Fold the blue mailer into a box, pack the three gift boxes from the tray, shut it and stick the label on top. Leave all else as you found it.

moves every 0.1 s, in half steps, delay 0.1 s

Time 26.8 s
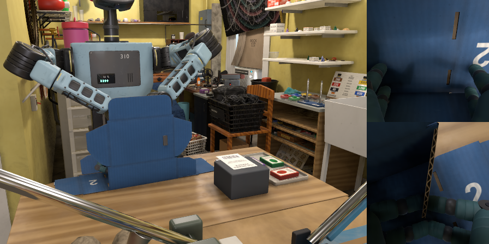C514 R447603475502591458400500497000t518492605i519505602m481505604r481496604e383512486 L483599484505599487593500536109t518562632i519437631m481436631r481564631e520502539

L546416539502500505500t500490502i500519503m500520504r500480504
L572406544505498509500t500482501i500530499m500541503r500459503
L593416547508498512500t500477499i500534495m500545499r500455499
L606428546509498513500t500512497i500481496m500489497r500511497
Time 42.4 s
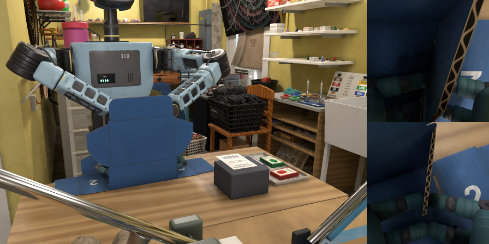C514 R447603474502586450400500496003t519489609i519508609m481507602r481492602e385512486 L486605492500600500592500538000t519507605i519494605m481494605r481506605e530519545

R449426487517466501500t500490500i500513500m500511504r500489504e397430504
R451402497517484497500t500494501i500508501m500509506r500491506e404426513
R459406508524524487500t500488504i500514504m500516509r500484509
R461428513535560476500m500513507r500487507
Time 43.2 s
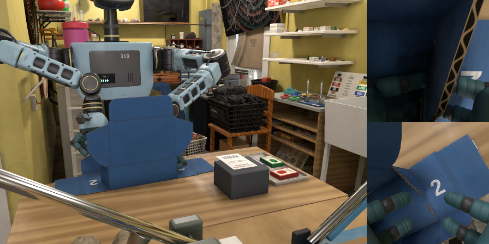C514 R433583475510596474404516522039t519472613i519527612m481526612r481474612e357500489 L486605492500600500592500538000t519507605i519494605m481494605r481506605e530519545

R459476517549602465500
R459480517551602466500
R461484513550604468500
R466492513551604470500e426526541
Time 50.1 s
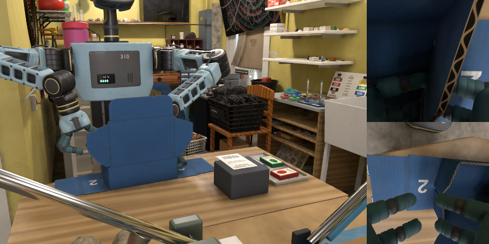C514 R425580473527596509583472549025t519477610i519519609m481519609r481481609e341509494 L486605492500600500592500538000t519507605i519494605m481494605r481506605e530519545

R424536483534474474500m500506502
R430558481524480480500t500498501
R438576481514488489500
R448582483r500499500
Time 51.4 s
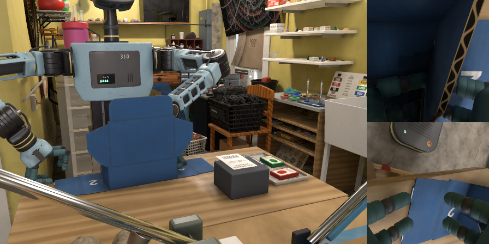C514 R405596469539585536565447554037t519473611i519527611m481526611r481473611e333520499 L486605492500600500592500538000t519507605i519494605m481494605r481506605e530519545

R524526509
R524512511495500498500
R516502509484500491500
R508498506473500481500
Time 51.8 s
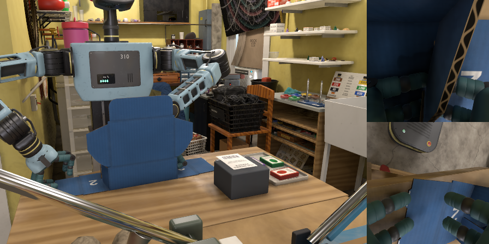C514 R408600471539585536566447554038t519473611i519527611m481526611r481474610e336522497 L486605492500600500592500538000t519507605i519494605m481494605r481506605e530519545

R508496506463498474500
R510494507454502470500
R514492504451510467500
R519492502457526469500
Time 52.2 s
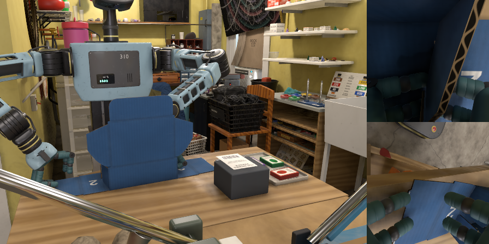C514 R408600471550585517559452565038t519473612i519527611m481526611r481473611e325521506 L486605492500600500592500538000t519507605i519495605m481494605r481506605e531519546

R524494500474546475500
R529494498490564478500t500501499
R535494496505576480500
R536494494515578482500e497498503
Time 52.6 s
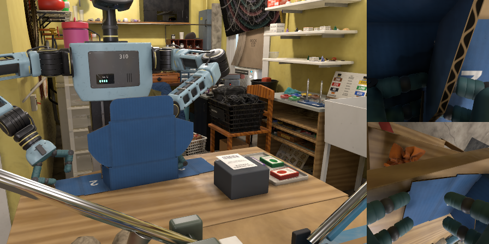C514 R409599469560580492568455558039t519472612i519527611m481526611r481473611e320521512 L486605492500600500592500539000t519507605i519495605m481494605r481506605e531519546

R531496490525576485500t500502498e506498492
R524500487541564492500t500503497
R509506484559542505500
R504508491571512513500t500503498
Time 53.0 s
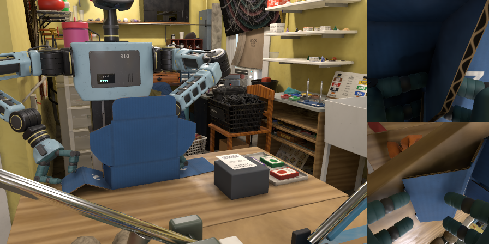C514 R413598467557579477582445516038t519472612i519527611m481526611r481473611e322521510 L487605492499600500592501539000t519507605i519495605m481494604r481507605e531519546

R514502508560464514500
R524490524538428509500t500502498
R538470528513424500500
R547450522496442494500
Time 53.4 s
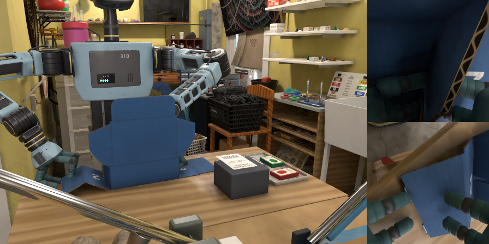C514 R413600468551586508585449511038t519473611i519527611m481527611r481473611e328521503 L487605492500600500592500539000t519507605i519495605m481494605r481507605e531519546

R553428513490468493500
R558412509
R570404510493496497500t500501500
R584406514t500500501
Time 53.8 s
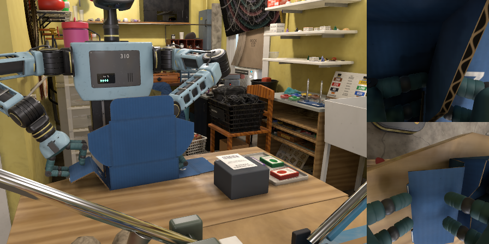C514 R421590471550585518578447533036t519474610i519527611m481527611r481473611e332519499 L487605492500600500592500539000t519507605i519495605m481494605r481507605e531519545

R599418523495500498500
R610434533494500499500t500499501e566468462
R622458545492500503500e584468457
R623484548491502511500e601468456
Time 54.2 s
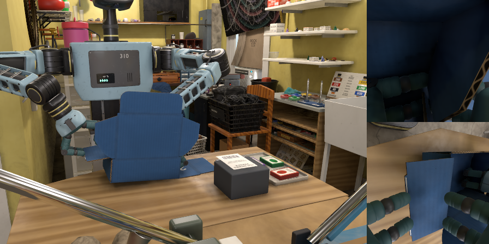C514 R434576473550585516578448535038t519472612i519527611m481527611r481473611e339515495 L487605492500600500592500539000t519507605i519495604m481495604r481507605e531518546

R608510543488502521500e612466461 Li500516488m500516488
R590530534488502525500t500505497i500503504r500501500
R506504496500500500500i500509507r500501500 L506504496500500500500
R506506492501502498500i500513509r500499500 L509506495502500501500t500486489m500515486r500479480 B500500500
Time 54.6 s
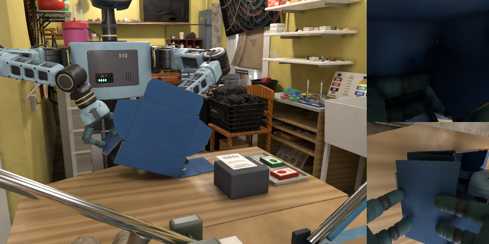C514 R446572478544589512581455537036t519462619i519514602m481516603r481473611e352509489 L487604492497600498592503539000t519508607i519497603m481496604r481508607e533518548

Rt500503497i500516510m500514509r500499501 L506506496
Ri500517510m500515509
Ri500518510m500515509r500499501
Ri500519510m500516509
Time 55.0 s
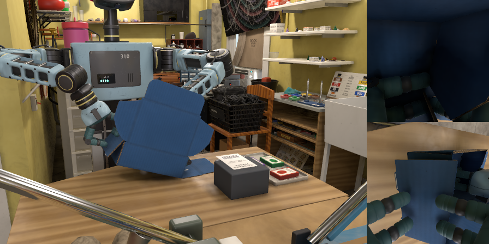C514 R447572477545588513581453536029t519472612i519517605m481519607r481473612e349510490 L489604491496600498592505539000t519508607i519496604m481496605r481508607e534518548

Ri500520509m500516508
Ri500521509m500517508
Ri500522509m500517507
Ri500522509m500517507
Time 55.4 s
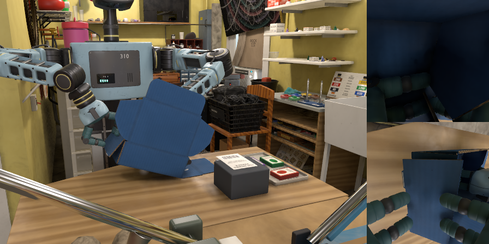C514 R446571477546588512581453536033t519472612i519522608m481523609r481473612e348510490 L489604491496600498592504539000t519508607i519496604m481496605r481508607e534518548

Ri500522508m500517507
Ri500522507m500517506
Ri500523507
hold
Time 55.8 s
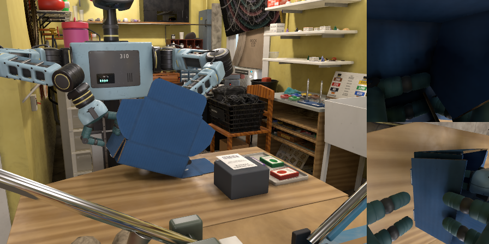C514 R445571476546588512580453536037t519472612i519526611m481527611r481473612e348510491 L489603491495600498592505539000t519508607i519496604m481496605r481508608e534518549

Ri500522507m500516506
R514512508i500523507
Ri500523506
Rm500515505
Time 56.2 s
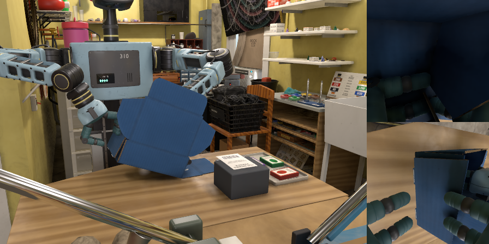C514 R445571476546588512580452536038t519472612i519527611m481528612r481473612e348510491 L489603491495600497592506539000t519509607i519496604m481496605r481508608e534518549

hold
Ri500523506
hold
R508518506499500506500t500501500i500506503m500503502r500501500
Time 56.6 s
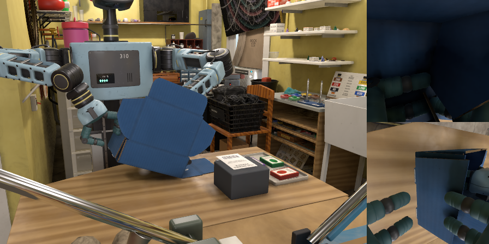C514 R445571476547588512580452536039t519472612i519527612m481528613r481473612e348510491 L489603491495600497592506539000t519509607i519496604m481496605r481508608e534518549

R494528499498500508500t500504499i500497499m500496499r500505498 L492510498502502495500
R479540493500500509500t500507497i500491496m500490496r500509496 L494512499503502493500
R468548488498500508500t500500499i500503501m500501500r500500499 L496514500
R462552483i500507503m500506502 L497516501503502493500i500516485m500516485
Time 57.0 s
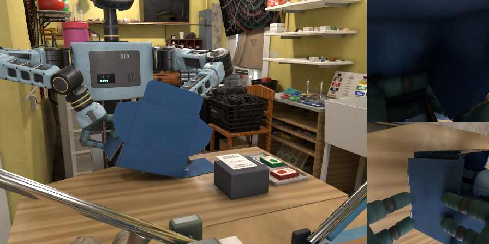C514 R444574476545588513581453536029t519475611i519521609m481522610r481476611e347511491 L489604491496600498592504539000t519508607i519496605m481496605r481508607e533518548

R459554484i500508503m500507502 L501516503
R464556488i500504501m500503501r500497501 L503516503502502495500i500518481m500518482r500481482
R470558489i500501500 L505518504
R473556488499500502500 L505518502502500496500
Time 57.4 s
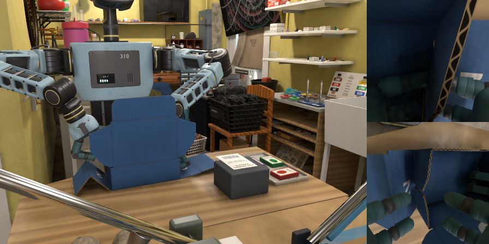C514 R437584473543589512582455536038t519473611i519527611m481527611r481474611e344515492 L489605491500600499592501538000t519507606i519495606m481495606r481507606e532519546

R468550488500500504500 L505520502502500496500t500488491r500481484
R463536485498500505500 Lt500487490i500517483m500517483r500481482
R456518482497500507500
R447500480t500499501
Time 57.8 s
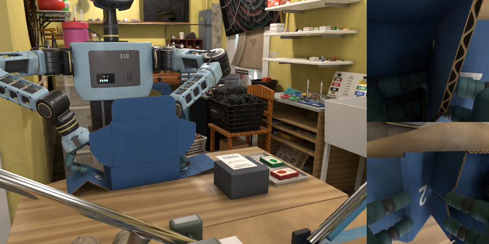C514 R432591471542590512582457537037t519474611i519527611m481527611r481473611e342517493 L489605491501600500592499538000t518507606i519495606m481495606r481507606e531519546

R440492481499500502500
R431492482502500495500
R424498478507500484500
R430504479509500480500
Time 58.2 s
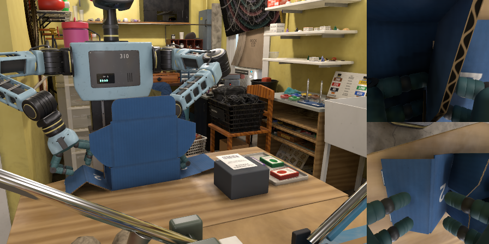C514 R422591468541590511583458537038t519473612i519527611m481527611r481473611e336518497 L489605491501600500592499538000t518507606i519495605m481495606r481507606e531519546

R453504483507500484500
hold
hold
hold
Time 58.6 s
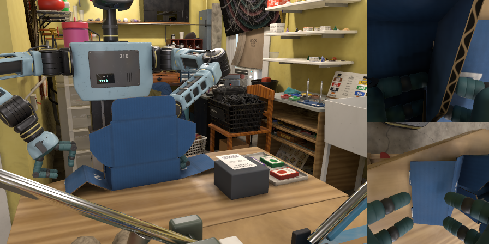C514 R413591465550585515578448535038t519473612i519527611m481527611r481473611e329520502 L489605491501600500592499538000t518507606i519495605m481495606r481507606e531519546

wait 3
R504502502
hold
hold
R504500500
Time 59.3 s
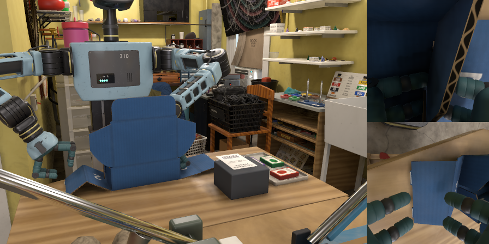C514 R413591466550585515578448535038t519473612i519527611m481527611r481473611e329520502 L489605491501600500592499538000t518507605i519495605m481495606r481507606e531519546

R504500500
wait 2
R489498530502500490500t500490508i500512510m500512510r500488510 L502516510
R474494561506498478500t500488511i500512511r500488511 L499514517
R464492584509498471500t500490509m500511509r500489509 L494512528
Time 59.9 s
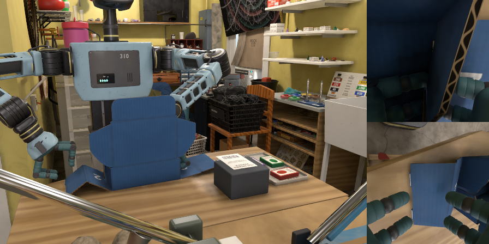C514 R411591469554583516575444535053t519465618i519534618m481534618r481466618e325520505 L489605491501600500592499538000t518507605i519495605m481495606r481507606e531518546

R460490592509498467500m500505504 L488512541
R465494585511500467500 L484512550
R471502573510498469500 L484514550
R481516557511498470500 L490518535
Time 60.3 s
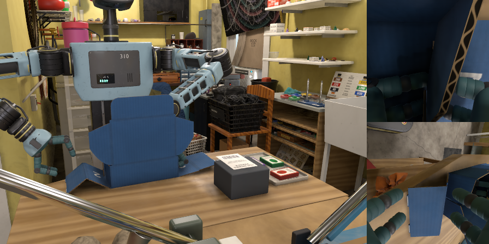C514 R406590482566572520565431532062t519461622i519539622m481539622r481461622e317520515 L487605496501600500592499538000t518507606i519495605m481495606r481507606e533518547

R487526543511496472500 L498520519
R492522527509498480500 L500522509
R498512514
hold
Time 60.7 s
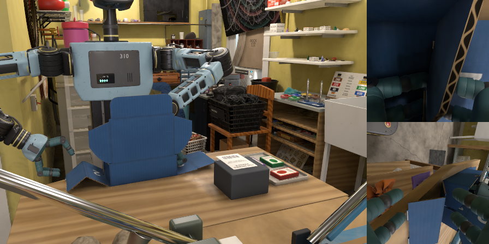C514 R404593489576560525553421529062t519461622i519539622m481539622r481461622e314521520 L486605498501600500592499538000t518507605i519495605m481495605r481507606e534518548

hold
hold
R502500501
hold
hold
R501498503
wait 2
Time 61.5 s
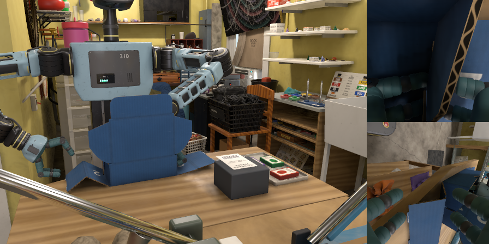C514 R404593489576560525553420529062t519461622i519539622m481539622r481461622e314521520 L486605498501600500592499538000t518507605i519495605m481495605r481507605e533518548

hold
R506516501
R512532503
R522534506 L500520509
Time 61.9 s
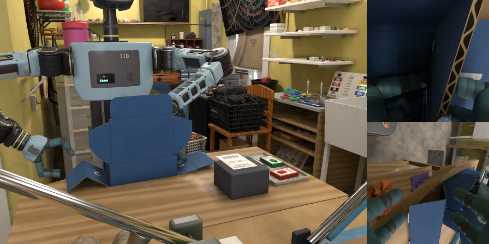C514 R404594489576560525553420529062t519461622i519539622m481539622r481461622e314521520 L486605498501600500592499538000t518507605i519495605m481495605r481507605e533518548

R529524509
R534512513
R535502516e513500482
R527490512
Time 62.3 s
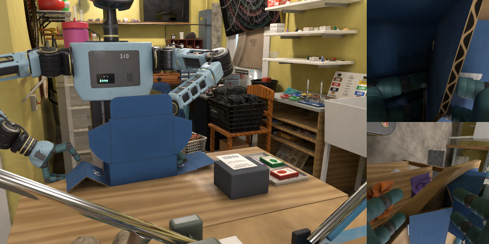C514 R409599490576560525553420529062t519461622i519539622m481539622r481461622e317523516 L486605498501600500592499538000t518507605i519495605m481495605r481507605e534518548

R516478507
R509472504
R509468500
R514468498499500502500
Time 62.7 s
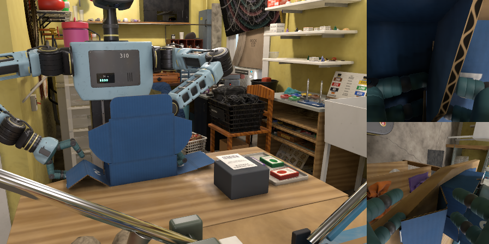C514 R411595491576560525553420529062t519461622i519539622m481539622r481461622e317522516 L486605498501600500592499538000t518507605i519495605m481495605r481507605e533518548

R521470492
R526470487498500504500
R528470482498500504500i500499500m500499500r500501500
R530466478498500504500t500503499i500495499m500494499r500506499
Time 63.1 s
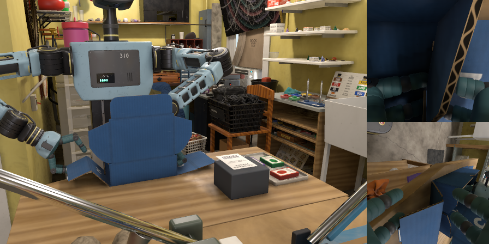C514 R414590490575561524554421529062t519461622i519539622m481539622r481461622e317521515 L486605498501600500592499538000t518507605i519495605m481495605r481507605e533518548

R531466475498500505500t500507499i500489498m500489498r500511498
R534464469497500507500t500513497i500480495m500480495r500520495
R538464465496502509500t500518495i500473491m500474491r500527491
R541464464497502512500t500514496i500480493m500480493r500521493
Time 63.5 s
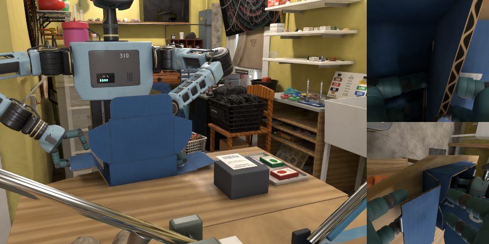C514 R420584484573565523558424530033t519473619i519522618m481522618r481477618e321520510 L486605498501600500592499538000t518507605i519495605m481495605r481507605e533518548

R543466469497502512500t500507495i500490493m500490493r500510493
R531474479498502510500t500486500i500521502m500521502r500477502
Rm500523504r500470503
Rr500468502
